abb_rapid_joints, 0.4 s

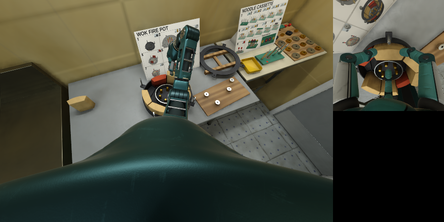R joints 12 46 81 29 -98 143, 623 -62 151, -2 0 -100, -80 -59 2, 65, tips 0 -39 152, 33 19 152, -39 22 152. Torso joints 629. Base. Camera 90 -1 701, 41 -1 -91, -2 -100 0
MoveAbsJ [12.0,46.3,80.7,28.8,-97.9,143.4], vmax, fine, tool0;
g_MoveTo 65.0;
Set_thumb [0.0,-38.9,152.1];
Set_index [33.4,19.3,152.1];
Set_middle [-38.9,22.4,152.3];
Set_torso [629.2];
Set_base [0.0,0.0,0.0];

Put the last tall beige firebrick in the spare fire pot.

MoveAbsJ [6.2,46.9,89.8,28.8,-105.6,149.3], vmax, fine, tool0;
g_MoveTo 69.5;
Set_thumb [0.0,-42.9,152.1];
Set_index [36.2,21.6,151.9];
Set_middle [-36.8,21.4,152.3];
